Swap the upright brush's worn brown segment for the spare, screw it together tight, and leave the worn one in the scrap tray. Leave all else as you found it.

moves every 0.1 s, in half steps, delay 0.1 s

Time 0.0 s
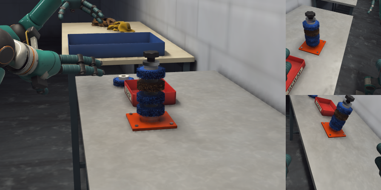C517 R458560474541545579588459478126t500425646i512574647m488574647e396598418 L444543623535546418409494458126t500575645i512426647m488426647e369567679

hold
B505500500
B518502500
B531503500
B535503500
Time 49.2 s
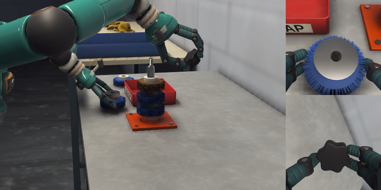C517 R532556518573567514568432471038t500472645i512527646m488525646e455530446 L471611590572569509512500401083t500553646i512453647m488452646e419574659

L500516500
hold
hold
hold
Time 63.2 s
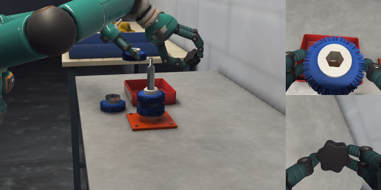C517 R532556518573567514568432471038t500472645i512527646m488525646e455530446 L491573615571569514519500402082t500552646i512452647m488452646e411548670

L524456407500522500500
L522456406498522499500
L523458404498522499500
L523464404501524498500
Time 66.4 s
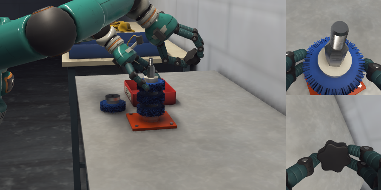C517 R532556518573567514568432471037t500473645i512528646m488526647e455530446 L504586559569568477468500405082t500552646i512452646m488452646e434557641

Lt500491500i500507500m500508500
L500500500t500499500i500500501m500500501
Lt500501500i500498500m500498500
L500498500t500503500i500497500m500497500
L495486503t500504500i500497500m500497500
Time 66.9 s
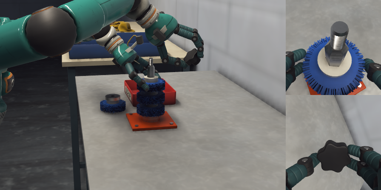C517 R532556518573567514568432471037t500472645i512528646m488526647e455530446 L504586559569569477468500405086t500553645i512450647m488450646e434557641

L486470504t500507500i500492500m500492500
L465452510t500506500i500491500m500492500
L448444519t500504500i500493500
L437454526502494501500t500501500
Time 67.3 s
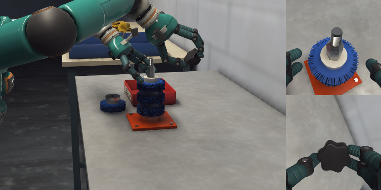C517 R532556518573567514568432471037t500472645i512528646m488526647e455530446 L498578561569568477468500405100t500560645i512443647m488443647e433554643

L431474532501490503500
L430502540499482502500
L430526549500476500500
L430542553502472501500
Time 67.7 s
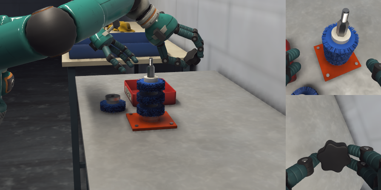C517 R532556518573567514568432471037t500472645i512528646m488526647e455530446 L484575569571569484478499402102t500560646i512441647m488441646e430550650

L432548554502470501500
L432552556502468501500
L435552552500470500500
L443556547500474500500e487522513
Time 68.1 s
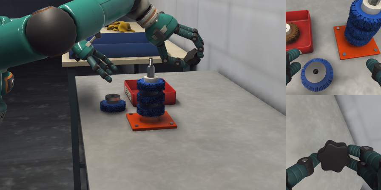C517 R532556518573567514568432471037t500472645i512528646m488526647e455530446 L469585581573569500500500400102t500560646i512441647m488441646e426554655

L454562538501480503500e490512511
L474554523501488503500e493526502
L491542510502494501500e496552499
L497524503e497544497
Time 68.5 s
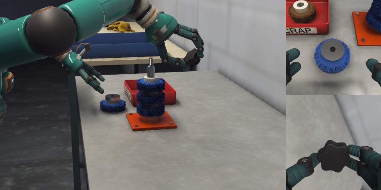C517 R532556518573567514568432471037t500472645i512528646m488526647e455530446 L461596588572569509512500401102t500560646i512441647m488441646e423559658

hold
hold
hold
L511512499t500499500i500501500m500501500e501492504
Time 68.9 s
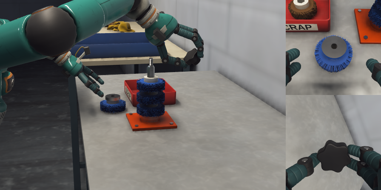C517 R532556518573567514568432471037t500472645i512528646m488526647e455530446 L461598588572569509513500401102t500560646i512441647m488441646e423565657

L523528501e499488504
L537548503500498500500e496506505
L544560506e493524502
L539556504e493528502
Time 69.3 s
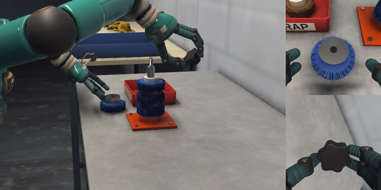C517 R532556518573567514568432471037t500472645i512528646m488526647e455530446 L466606589572569510514500401100t500559645i512442647m488442646e423564658

L528538503e495518503
L514520502
hold
hold
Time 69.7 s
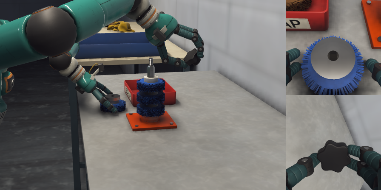C517 R532556518573567514568432471037t500472645i512528646m488526647e455530446 L471613589572569510513500401100t500559645i512442647m488442646e422569658

hold
Lt500492500i500507500m500509500
Lt500489500i500511500m500513500
Lt500489500i500511500m500513500
Lt500493500i500511500m500501500
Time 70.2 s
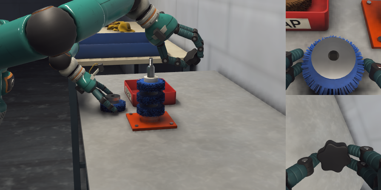C517 R532556518573567514568432471037t500472645i512528646m488526647e455530446 L471613589572569510513500401086t500552645i512449647m488449646e422569658

Lt500503501i500501500m500503501
Lt500496501i500505500m500508501
Lt500488500i500510500m500514500
Lt500484500i500511500m500514500
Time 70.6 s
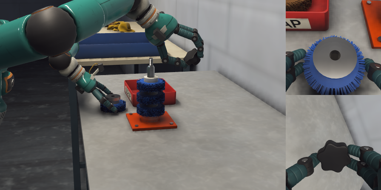C517 R532556518573567514568432471037t500472645i512528646m488526647e455530446 L471613589572569510513500401084t500553646i512452647m488451647e422569658

L501494498t500481499i500514499m500516499
L501484498m500516499
L503466499m500516499
L503450499
L504430495498502499500
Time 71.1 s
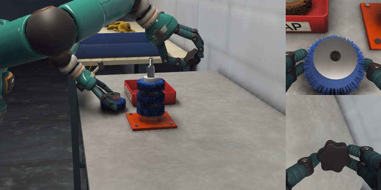C517 R532556518573567514568432471037t500472645i512528646m488526647e455530446 L471610589572569510513500401083t500552646i512453647m488452647e422567658

L510414489498508499500
L521406481500512500500
L529404476500516500500
L533406469500520500500e508438490
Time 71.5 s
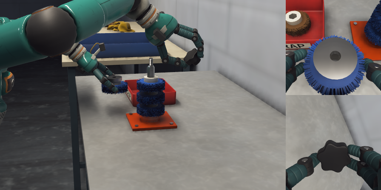C517 R532556518573567514568432471037t500472645i512528646m488526647e455530446 L474593587572569506509500400083t500552646i512453647m488452647e424557658

L536408467500520500500
L538408466498522499500
Rt500513497i500486496m500492497 L537412464498522499500
L539420464498520499500
